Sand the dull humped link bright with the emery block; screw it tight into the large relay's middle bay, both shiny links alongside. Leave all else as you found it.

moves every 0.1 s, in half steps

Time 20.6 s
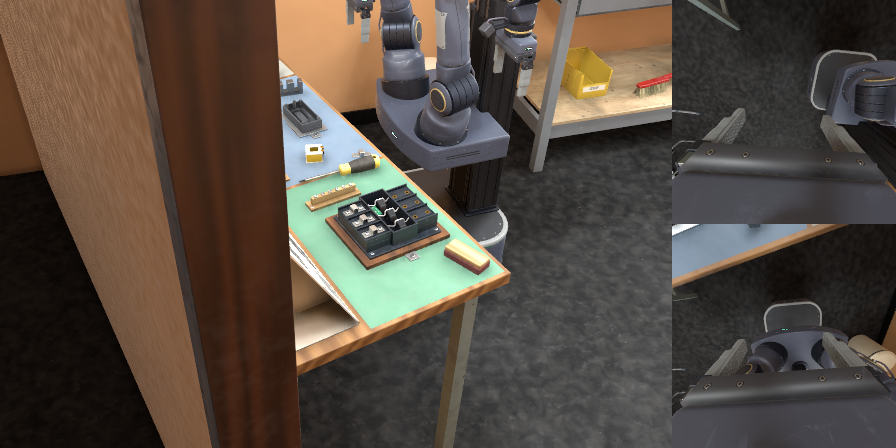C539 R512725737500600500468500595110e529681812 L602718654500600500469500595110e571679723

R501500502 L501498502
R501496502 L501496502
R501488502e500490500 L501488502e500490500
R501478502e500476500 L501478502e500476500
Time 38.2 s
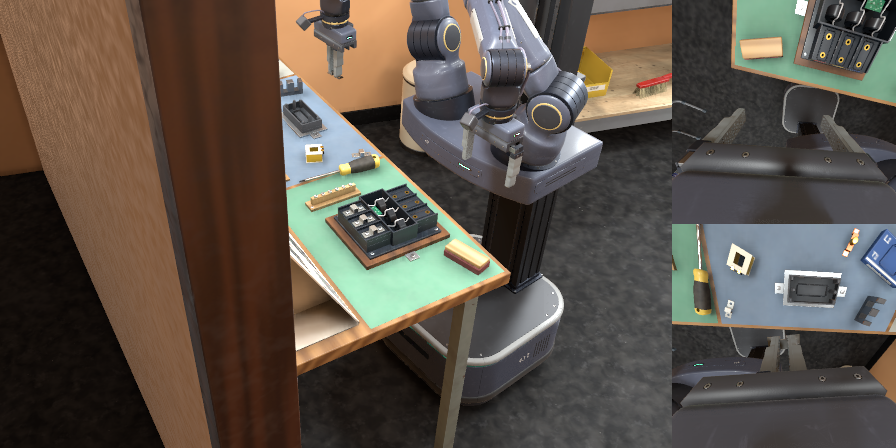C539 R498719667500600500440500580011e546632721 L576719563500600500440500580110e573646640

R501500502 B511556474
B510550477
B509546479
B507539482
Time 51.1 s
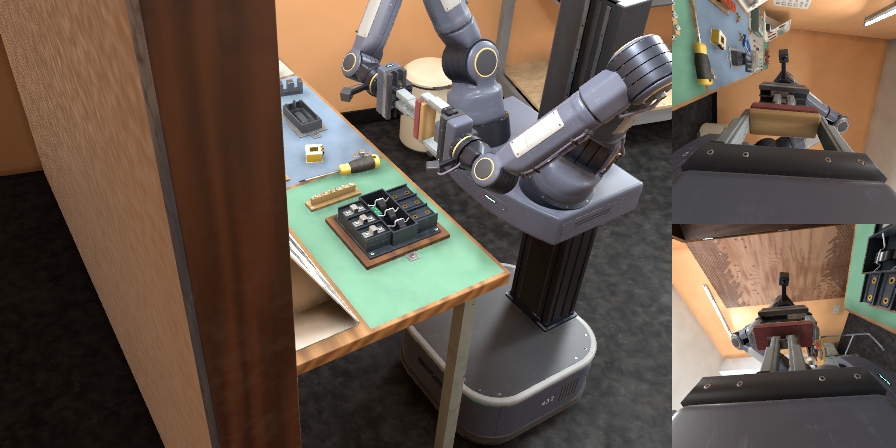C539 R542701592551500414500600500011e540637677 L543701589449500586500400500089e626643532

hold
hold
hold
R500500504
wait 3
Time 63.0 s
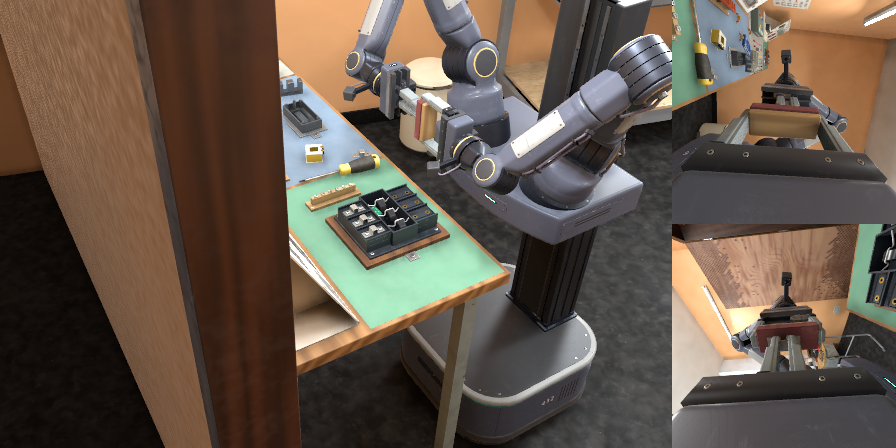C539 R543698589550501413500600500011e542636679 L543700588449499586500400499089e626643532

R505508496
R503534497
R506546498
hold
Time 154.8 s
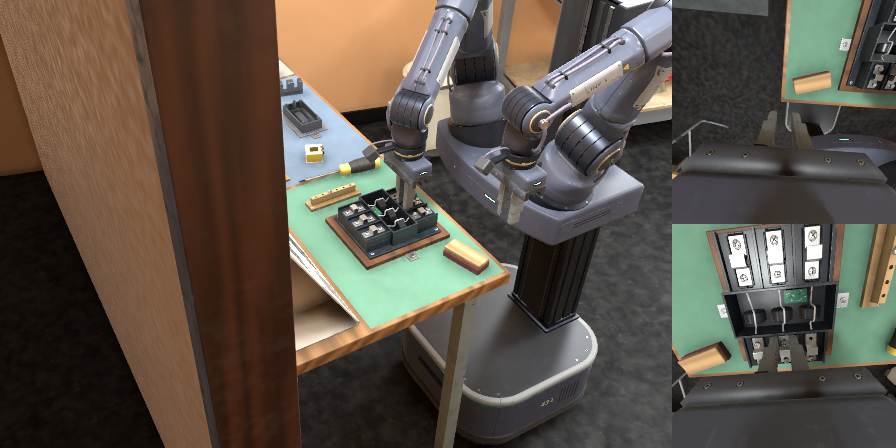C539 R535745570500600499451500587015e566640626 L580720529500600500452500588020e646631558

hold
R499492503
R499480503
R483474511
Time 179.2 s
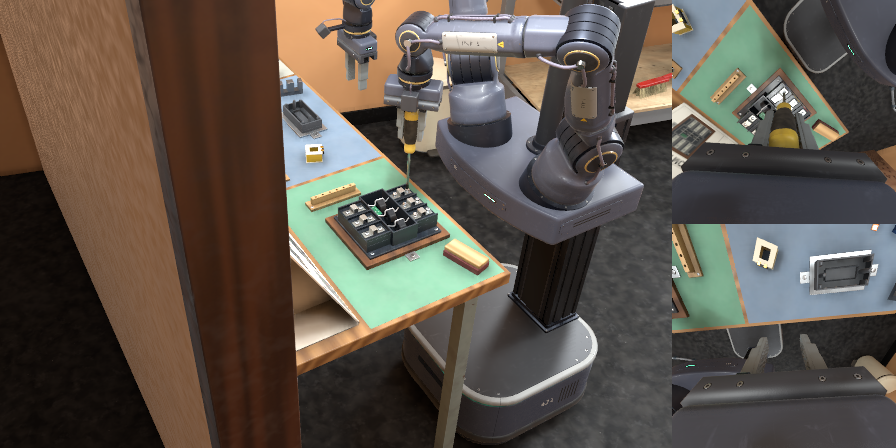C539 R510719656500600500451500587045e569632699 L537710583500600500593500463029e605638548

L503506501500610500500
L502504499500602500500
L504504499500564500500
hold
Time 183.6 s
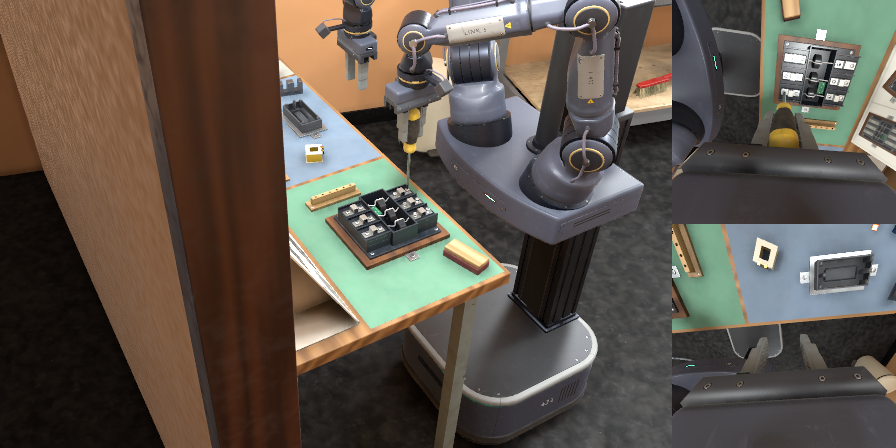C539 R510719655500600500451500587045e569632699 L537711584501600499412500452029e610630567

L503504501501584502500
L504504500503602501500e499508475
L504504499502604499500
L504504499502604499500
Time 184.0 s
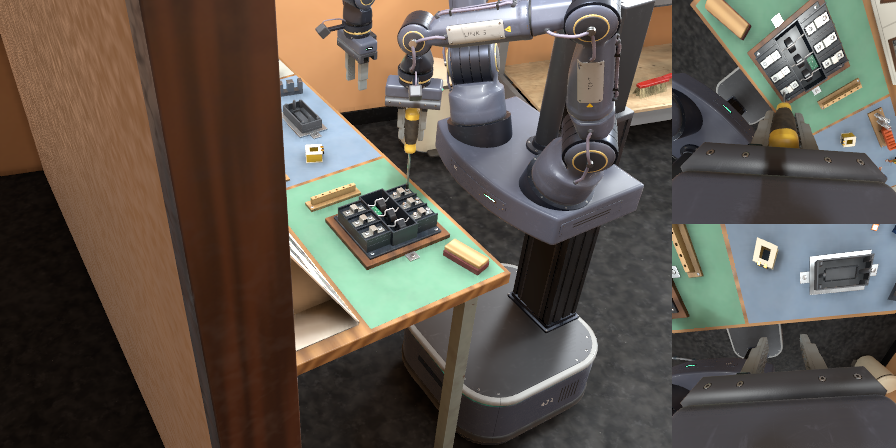C539 R510719655500600500451500587045e569633699 L537711583500600500403500526029e610631563

L504504499500604500500
L504504499500606500500
L504504499500604500500
L504504499500604500500
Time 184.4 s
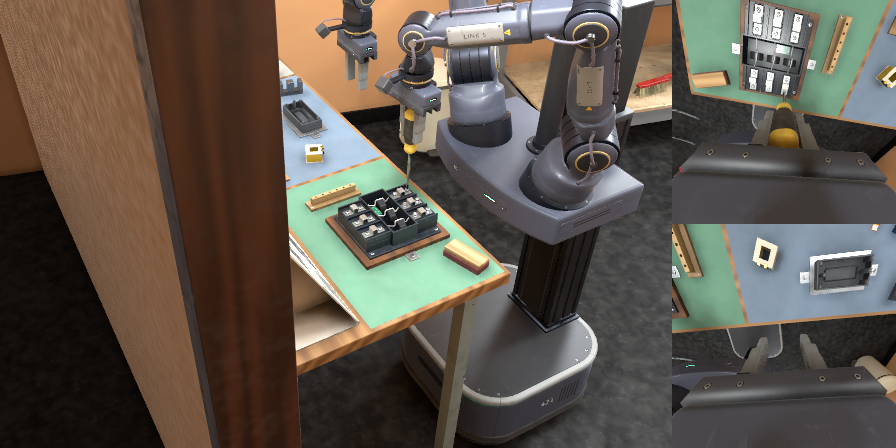C539 R510719656500600500451500587045e569633699 L537711583500600500451500587029e609632559

L502504499500606500500
L502504499500606500500
L502504499500606500500
L501504497500604500500
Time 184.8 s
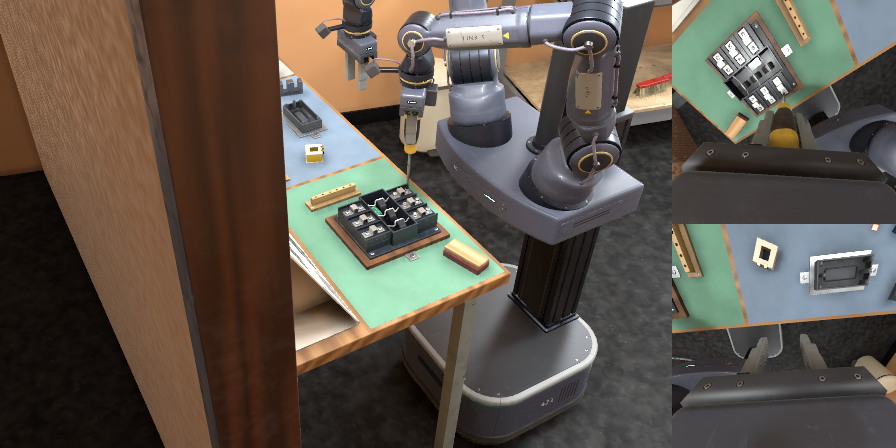C539 R510719656500600500451500587045e569633699 L537711583500600500528501596029e608634556

L501504497502606499500
L502504499500604500500
L502504499500604500500
L502504499500604500500
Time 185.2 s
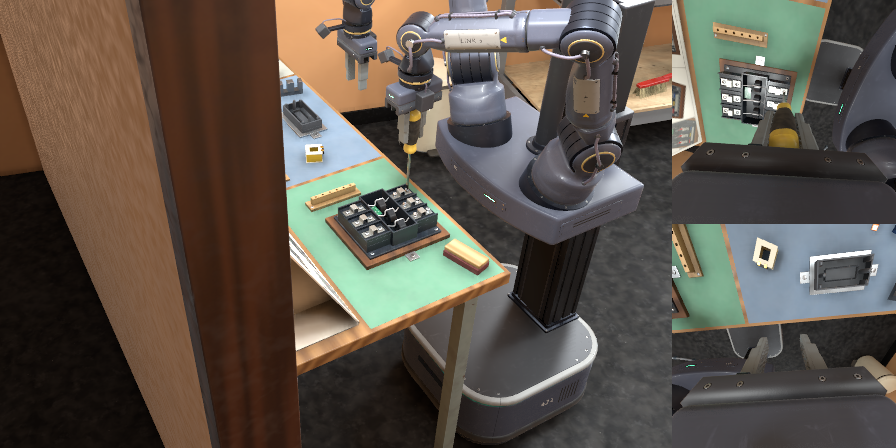C539 R510719656500600500451500587045e569633699 L537711583500600500588500548029e607635552

L502504499500606500500
L502504499500606500500
L502504499500606500500e490514474
L502504499500606500500
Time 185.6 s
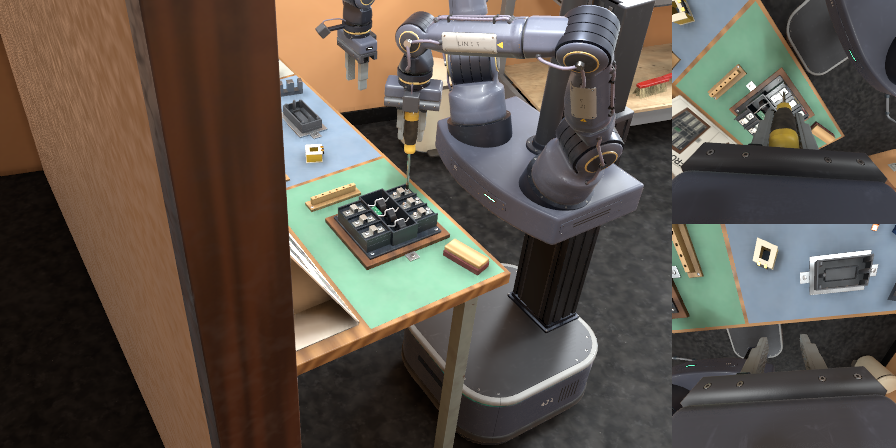C539 R510719655500600500451500587045e569632699 L537711583500600500595500470029e605638548

L502504499500606500500
L503504501500604500500
L503504501500600500500
L504496500500560500500
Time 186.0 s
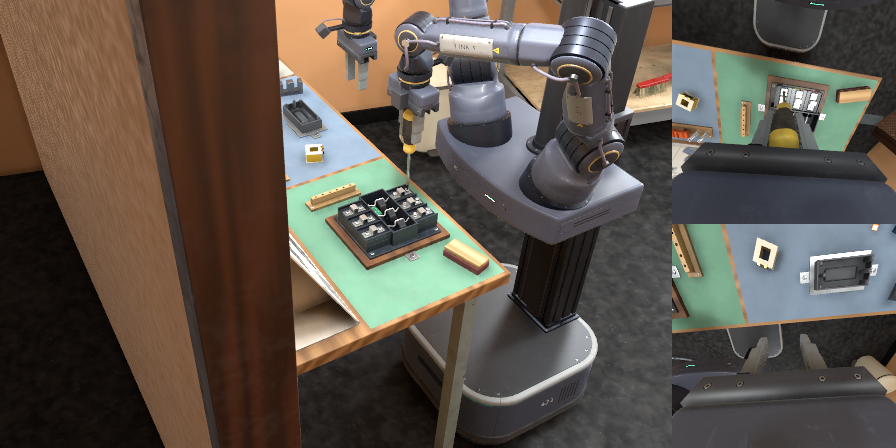C539 R510719655500600500451500587045e569632699 L537711583500600500551499414029e603641543

L504490499503516501500
L504490499501460502500
L502494499500416500500
L502498499500400500500
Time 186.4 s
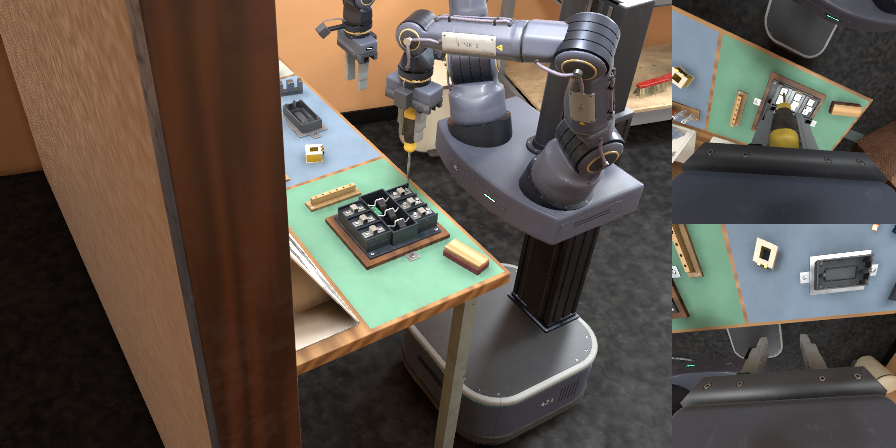C539 R510719655500600500451500587045e569632699 L537709583500600500580500440029e605639545

L502498499500398500500
L504498500500396500500
L504498500500396500500
L504498499500394500500
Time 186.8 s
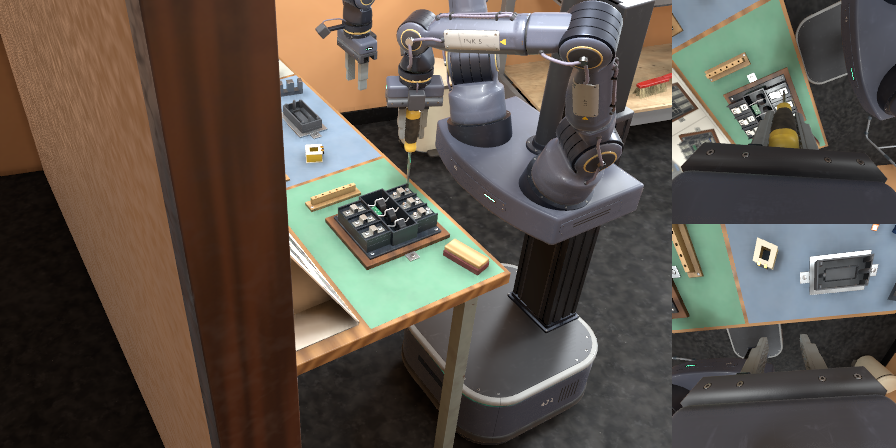C539 R510719655500600500451500587045e569632699 L537709583500600500599500515029e607637549

L502498499500396500500
L503498501500398500500
L503498501500396500500
L504498500500394500500
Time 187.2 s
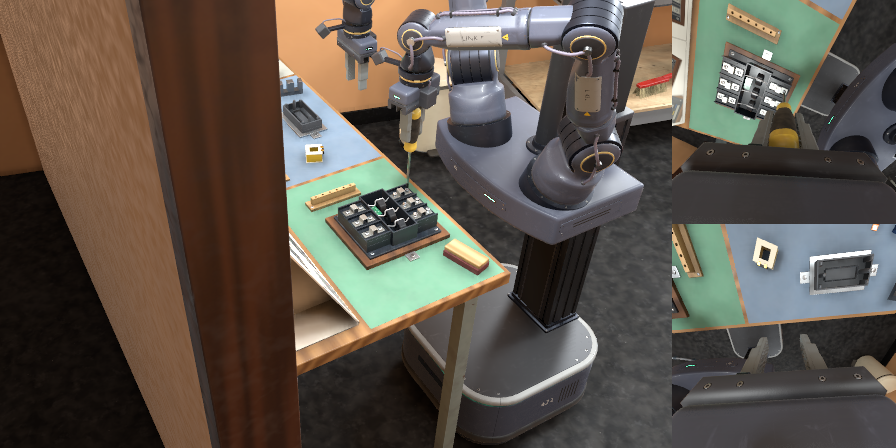C539 R510719655500600500451500587045e569632699 L537709583500600500559500581029e608634553

L504498500500394500500
L503500501500396500500
L503500501500396500500
L503498501500396500500
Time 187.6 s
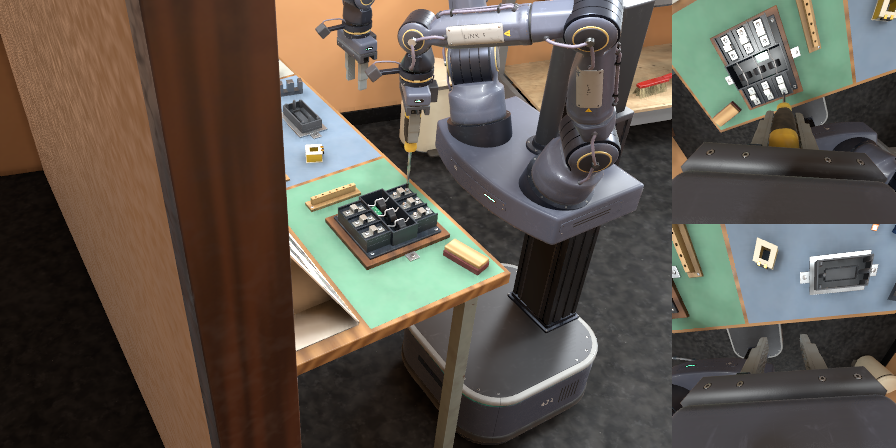C539 R510719655500600500451500587045e569632699 L537710583500600500483500599029e609633557

L503498501500394500500
L501498502500396500500
L501498502500398500500
L503498501500396500500
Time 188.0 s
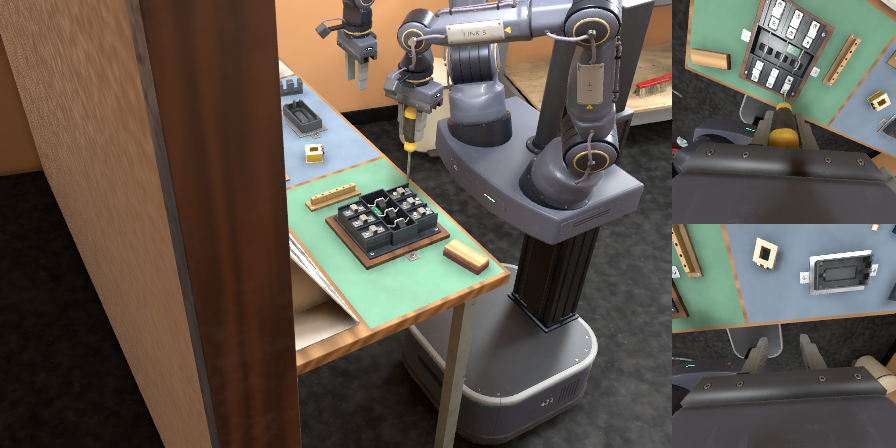C539 R510719655500600500451500587045e569632699 L537709583501600500418500557029e610632561

L503498501499396503500
L503498501499396503500
L502498499500396500500
L500498500500396500500e497498510
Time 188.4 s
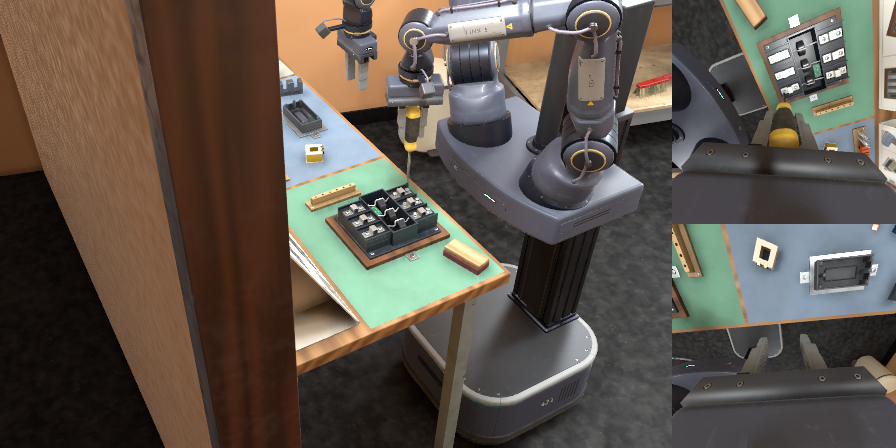C539 R510719656500600500451500587045e569632699 L537709583500600500402500481029e610631564

L500500500500402500500
L503500501500440500500
L503498501500480500500
hold
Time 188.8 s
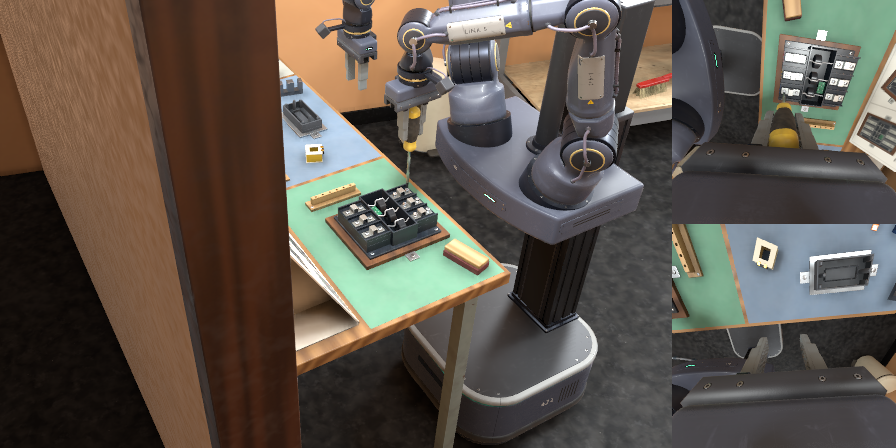C539 R510719656500600500451500587045e569632699 L537709584500600500415500447029e610630566

L502498499
L502500499
L504506499
L504512499500506500500
L504508499500544500500
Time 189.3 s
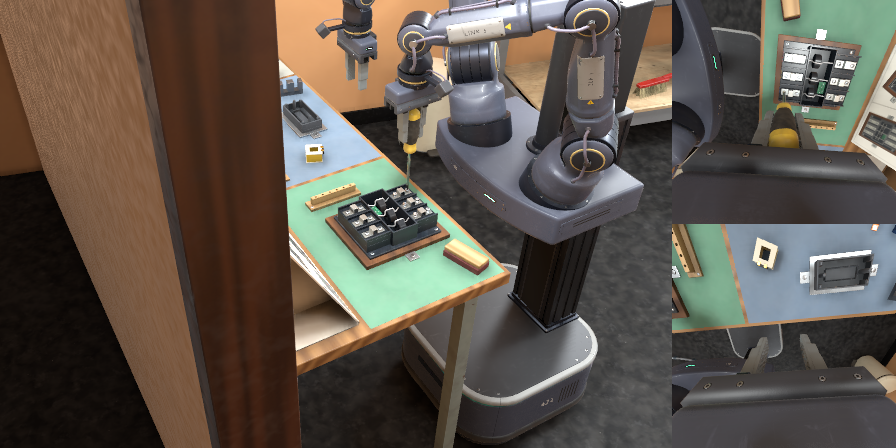C539 R510719656500600500451500587045e569632699 L537711583500600500412500452029e610630566

L503504501500584500500
L504504499500602500500
L504504499502606499500
L504504499502606499500
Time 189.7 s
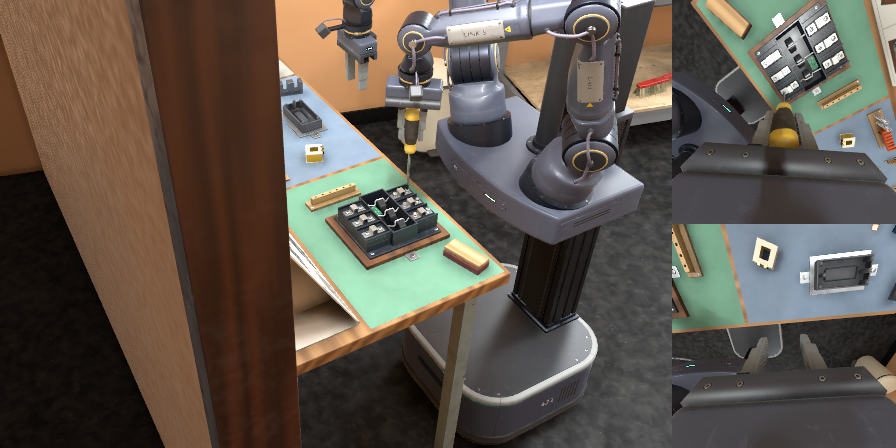C539 R510719656500600500451500587045e569632699 L537711583500600500403500525029e610631562

L504504499500608500500
L504504499500606500500
L504504499500604500500
L504504499500606500500
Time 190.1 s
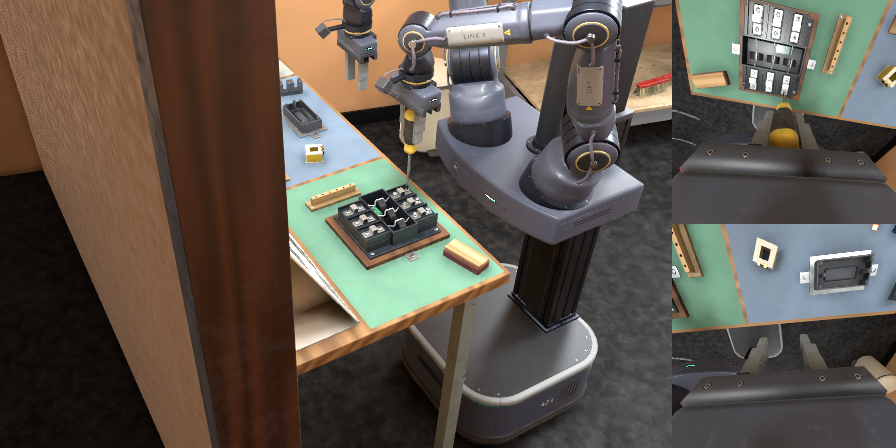C539 R510719656500600500451500587045e569632699 L537711583500600500450500587029e609632559

L504504499500604500500
L501504497500608500500
L501504497500606500500
L502504499500608500500
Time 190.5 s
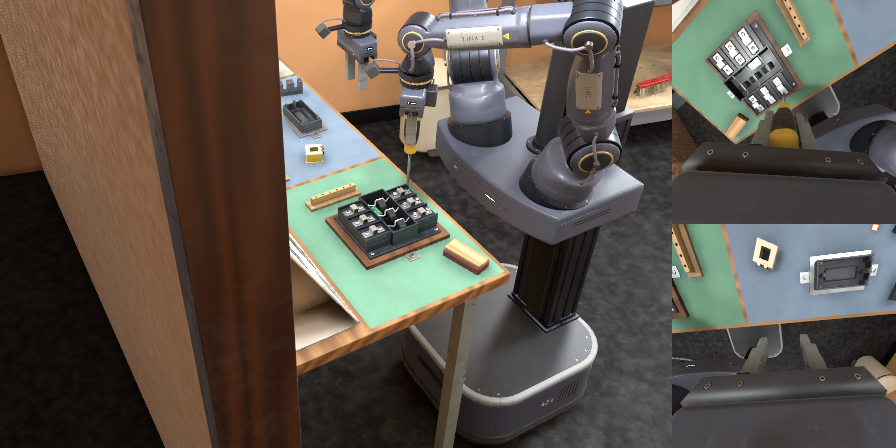C539 R510719656500600500451500587045e569632699 L537711583500600500528500596029e608634555

L502504499500606500500
L502504499500606500500
L502504499500606500500
L502504499500606500500
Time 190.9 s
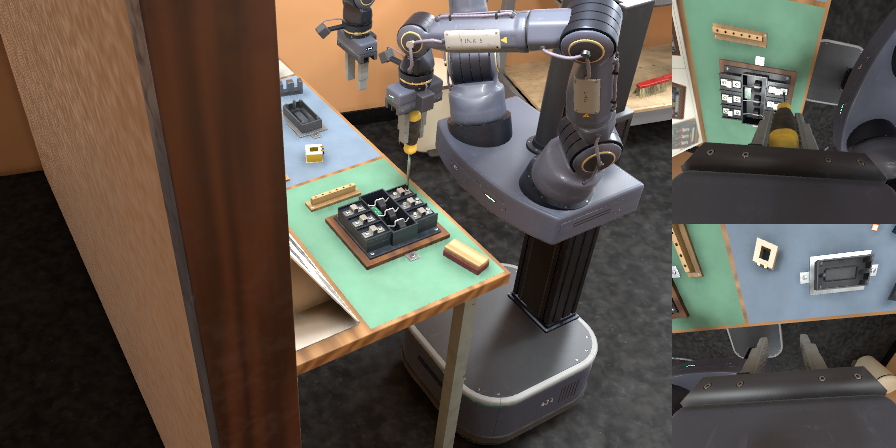C539 R510719655500600500451500587045e569632699 L537711583500600500588500547029e607635552

L502504499500604500500
L502504499500604500500e490516474
L502504499500608500500
L502504499500606500500
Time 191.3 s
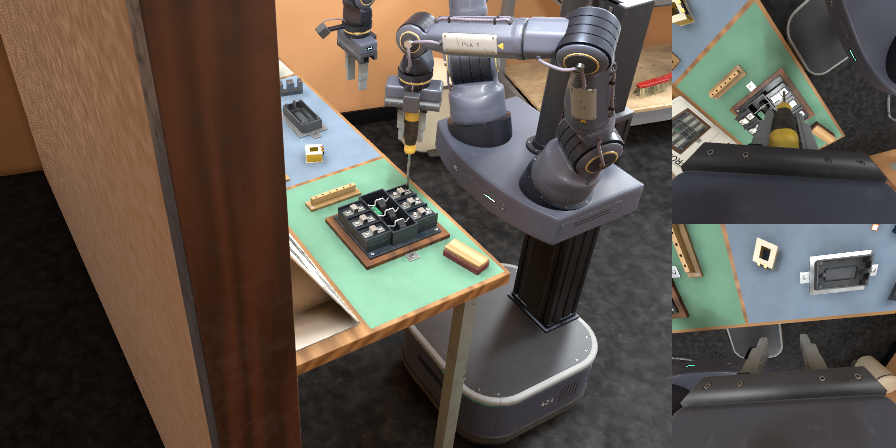C539 R510719655500600500451500587045e569632699 L537711583500600500595500469029e605638547

L502504499500604500500
L503504501500604500500
L503504501500598500500
L502496499500560500500
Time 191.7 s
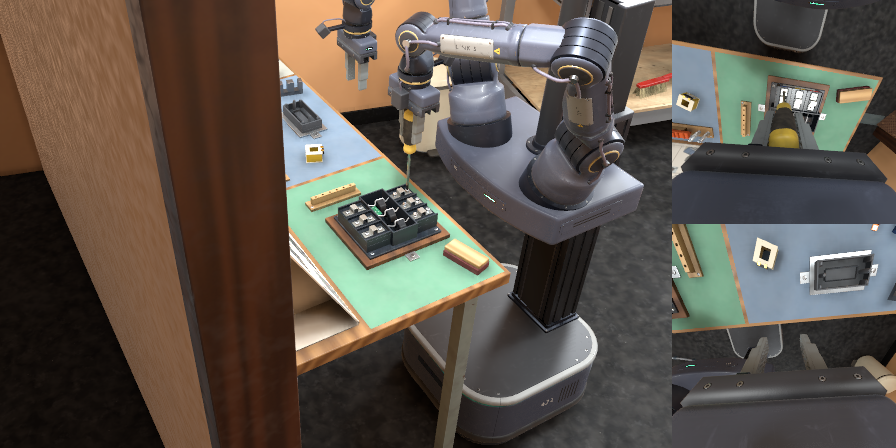C539 R510719655500600500451500587045e569632699 L537711583500600500551500414029e603641543

L502490499502514499500
L502490499500462500500
L504494499500418500500
L504498500500400500500
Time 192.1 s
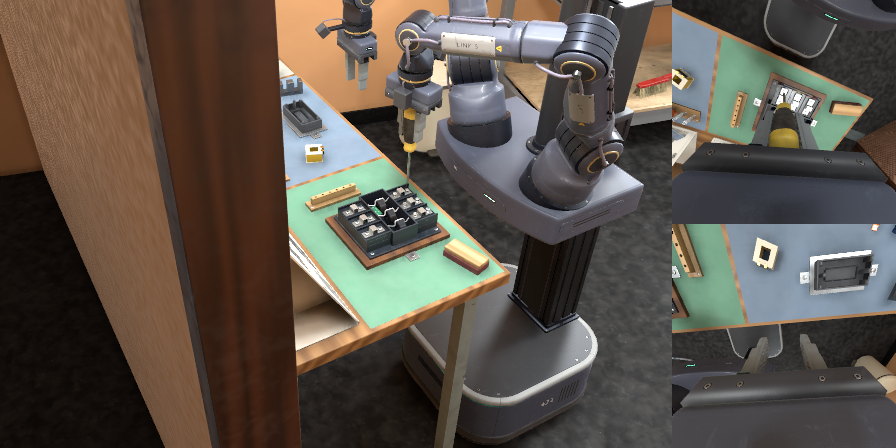C539 R510719655500600500451500587045e569633699 L537710583500600500579500439029e604640544

L502498499500394500500
L502498499498394501500
L504498500500396500500
L504498500500398500500
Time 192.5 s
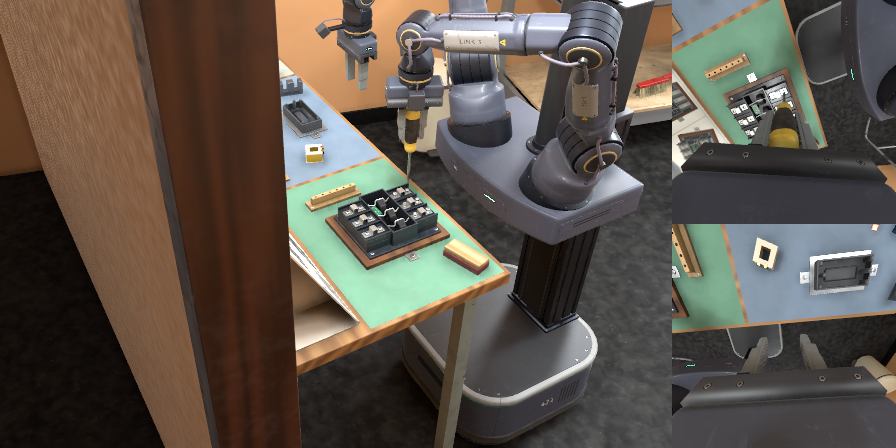C539 R510719655500600500451500587045e569633699 L537710583500600500599500515029e606637549

L502498499500396500500
L502498499500398500500
L504498500500396500500
L504498500500394500500
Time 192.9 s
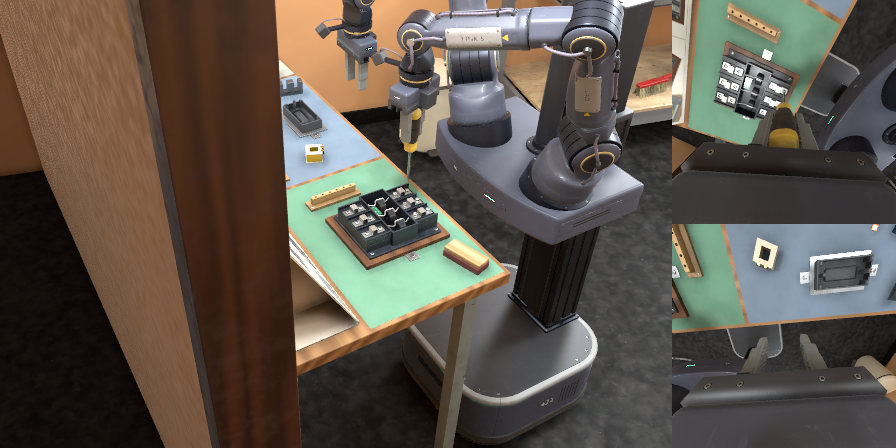C539 R510719655500600500451500587045e569632699 L537710583500600500558500581029e608635553

L503498501500396500500
L503500501500398500500
L503500501500394500500
L503498501500396500500
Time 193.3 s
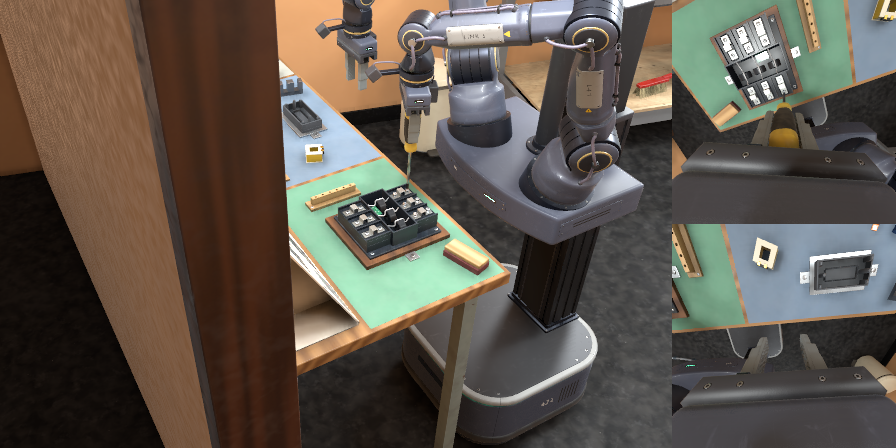C539 R510719655500600500451500587045e569632699 L537710583500600500483500598029e609633557

L503498501500396500500
L503498501500398500500
L503498501500396500500
L501498502498396501500
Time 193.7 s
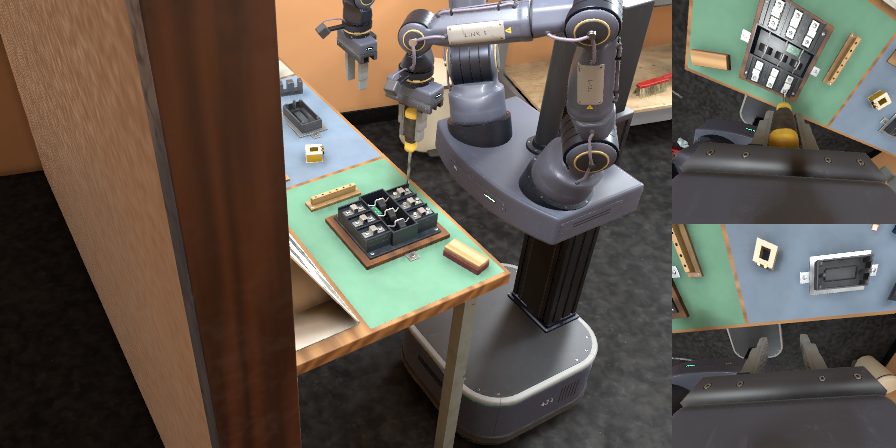C539 R510719655500600500451500587045e569632699 L537710583500600500418500557029e610632560

L501498502498394501500
L503498501501396502500
L502498499501396502500e501498508
L502498499500396500500
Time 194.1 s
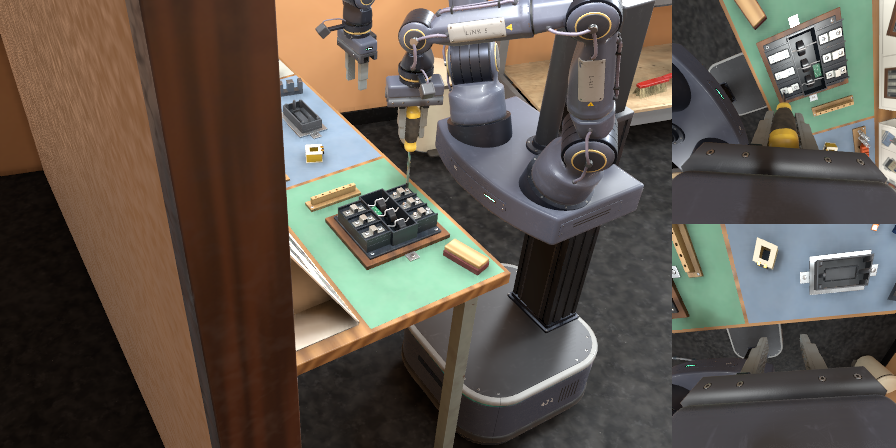C539 R510719656500600500451500587045e569632699 L537710583500600500402500481029e610631564

L500500500500402500500
L501498502500438500500
L503498501
hold
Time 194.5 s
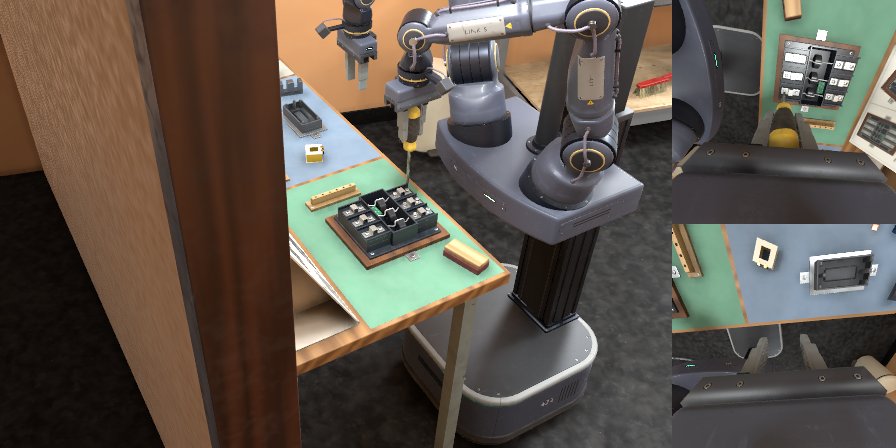C539 R510719656500600500451500587045e569632699 L537710584500600500415500447029e610630566

hold
L502506499
L504512499500506500500
L504510499500544500500
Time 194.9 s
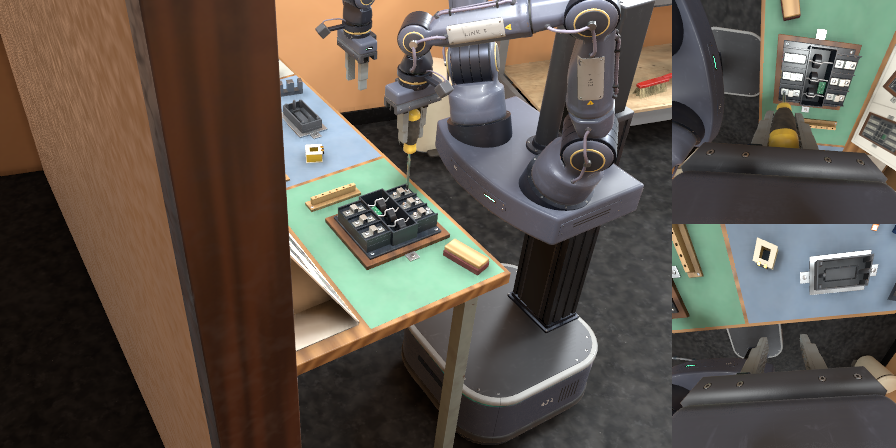C539 R510719656500600500451500587045e569632699 L537711583500600500412500452029e610631565

L504504499500584500500
L504504499500602500500
L504504499500604500500
L504504499500604500500
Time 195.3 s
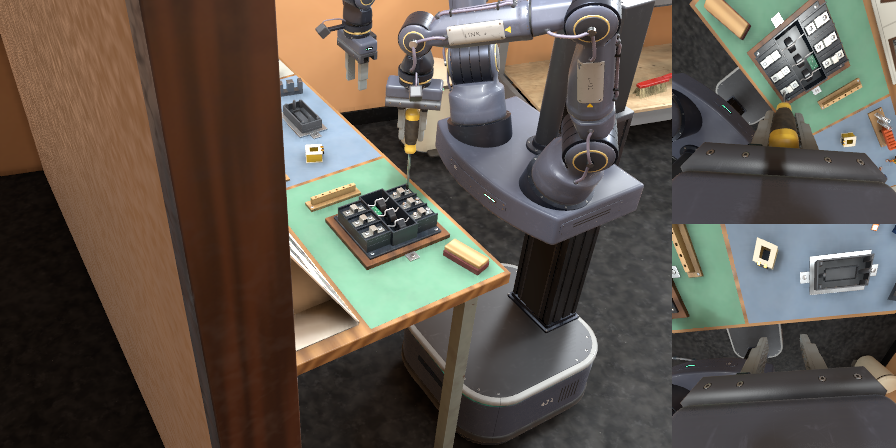C539 R510719656500600500451500587045e569632699 L537711583500600500404500526029e610631562

L504504499500604500500
L504504499500604500500
L503504497500604500500
L501504497500604500500
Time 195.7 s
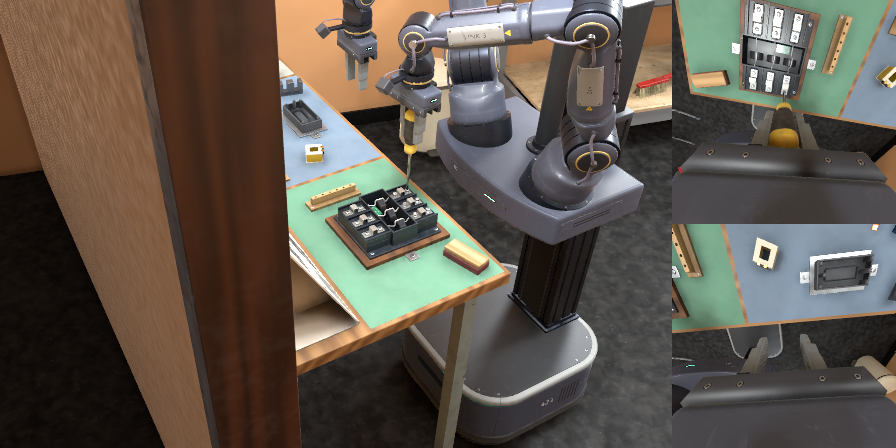C539 R510719656500600500451500587045e569632699 L538711583500600500451500587029e609632559

L502504499500606500500
L502504499500606500500
L502504499500606500500
L502504499500608500500
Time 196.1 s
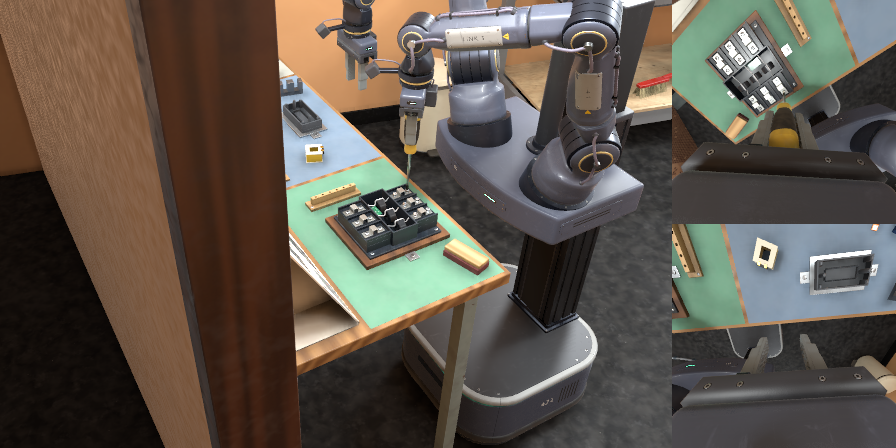C539 R510719655500600500451500587045e569632699 L537711583500600500528500596029e608634555

L501504497500606500500
L501504497500606500500
L502504499500604500500
L502504499500604500500e490512476
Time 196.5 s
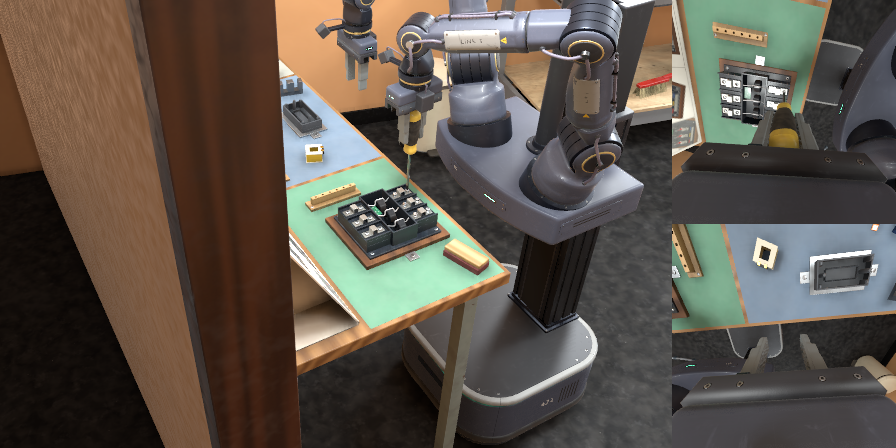C539 R510719655500600500451500587045e569632699 L537711583500600500589500547029e607635552

L502504499500606500500
L502504499500604500500
L502504499500604500500
L502504499500606500500
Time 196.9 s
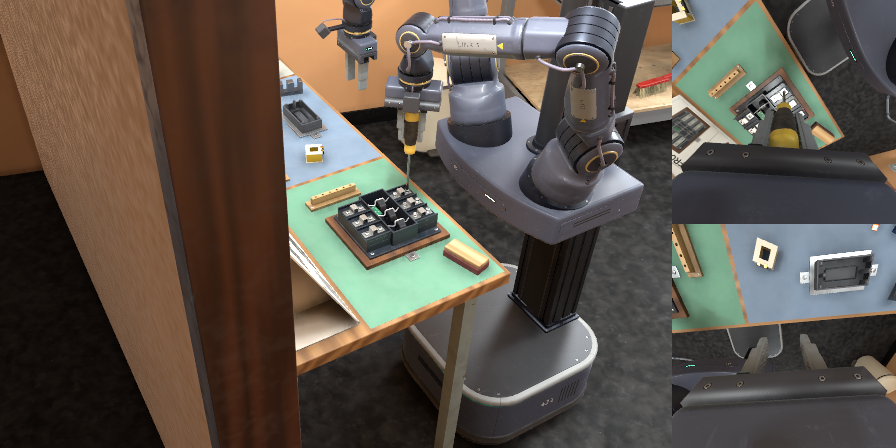C539 R510719656500600500451500587045e569632699 L537711583500600500595500470029e605638547

L503504501500606500500
L503504501500606500500
L503504501502600499500
L502496499502564499500
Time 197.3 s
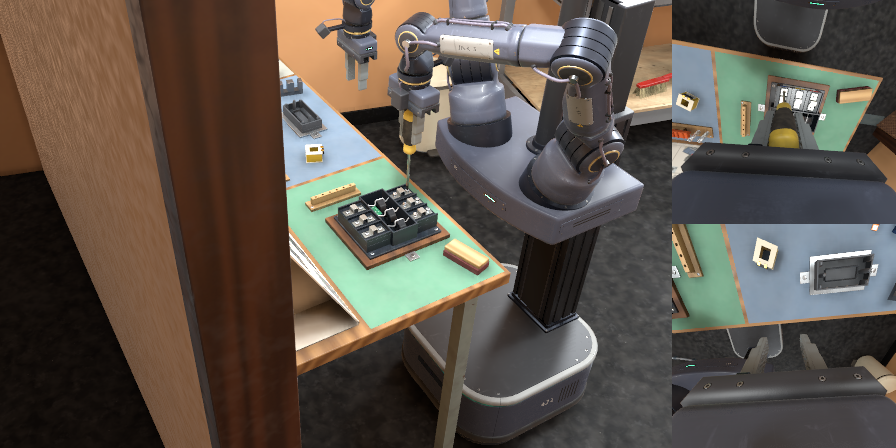C539 R510719655500600500451500587045e569632699 L537711583500600500551500414029e603641543

L504490500500516500500
L504490500500460500500
L502494499500416500500
L502498499500398500500
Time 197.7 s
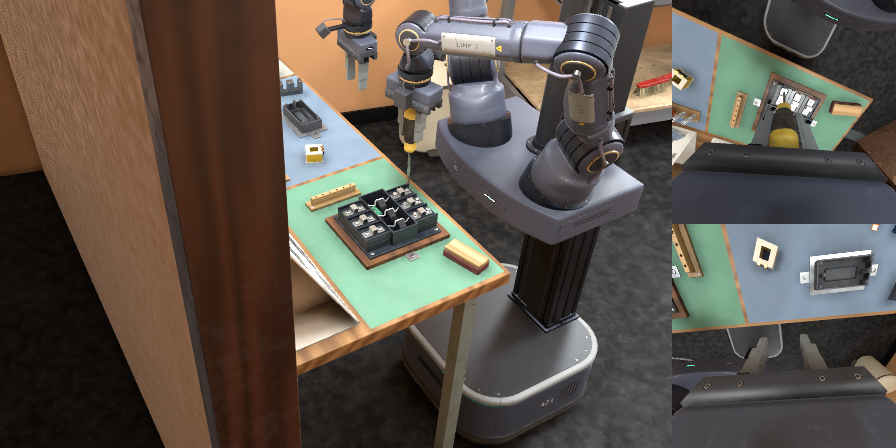C539 R510719655500600500451500587045e569632699 L537710583500600500580500440029e604640544

L502498499500396500500
L504498499500398500500
L504498499500398500500
L502498499498398501500
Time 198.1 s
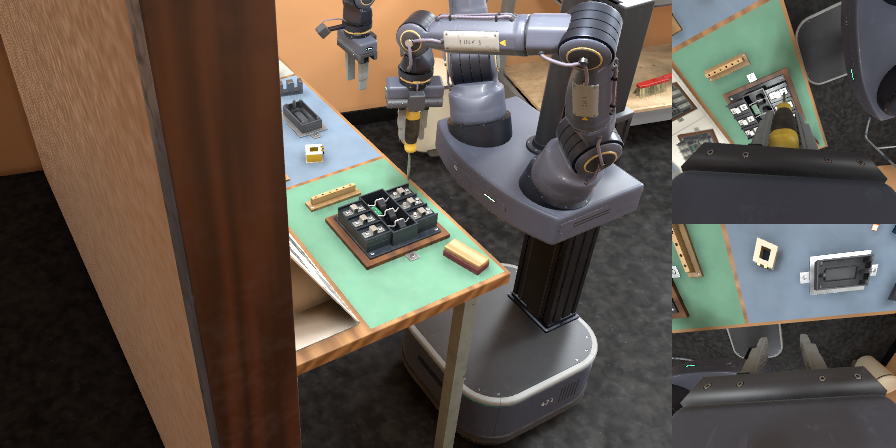C539 R510719655500600500451500587045e569632699 L537710583500600500599500514029e606637549

L503498501498396501500
L504498500500394500500
L504498500500394500500
L502498499500398500500
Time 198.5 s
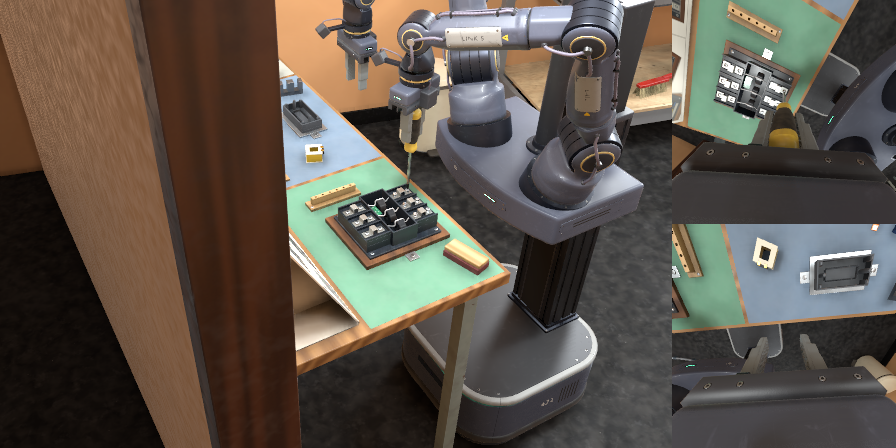C539 R510719655500600500451500587045e569632699 L537710583500600500559500581029e608635553

L503498501500398500500e504496509
L503498501500396500500
L503500501500398500500
L503500501501394502500
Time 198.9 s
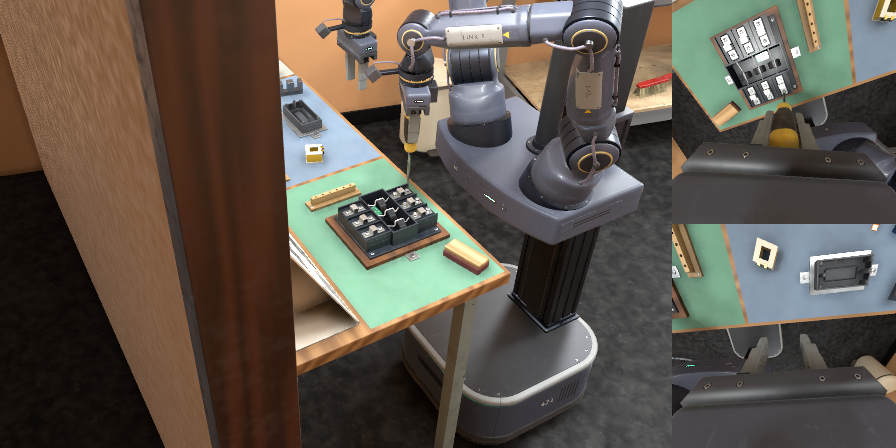C539 R510719655500600500451500587045e569632699 L537710583500600500483500598029e609633556

L503498501500396500500
L503498501500398500500
L503498501500396500500
L503498501500398500500
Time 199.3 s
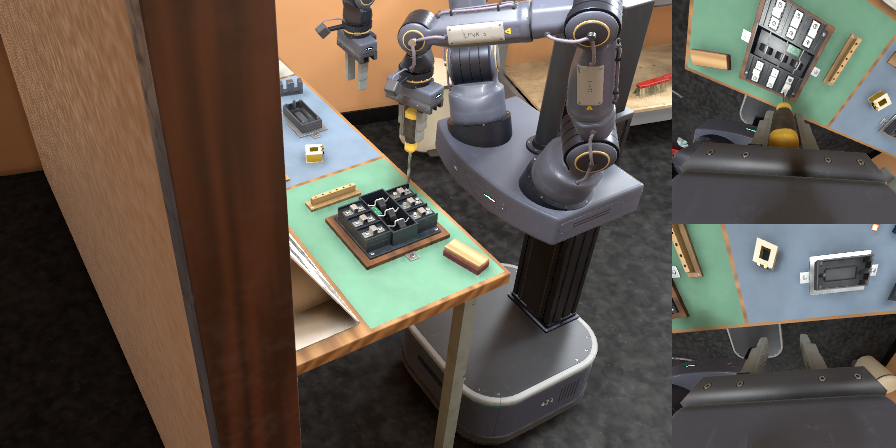C539 R510719655500600500451500587045e569632699 L537710583500600500418500557029e610632560

L501498502498396501500
L500498500498394501500
L500498500501394502500
L502500499501398502500
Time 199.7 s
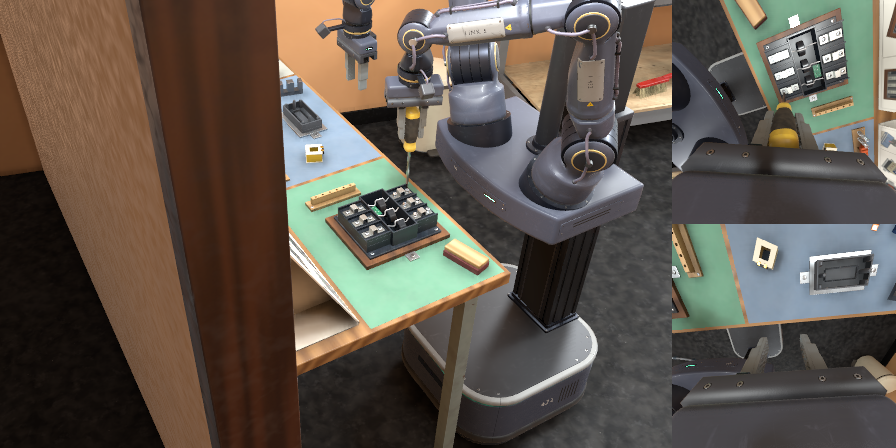C539 R510719656500600500451500587045e569632699 L537710583500600500402500481029e610631563

L503500501500404500500
L503498501500440500500
hold
hold
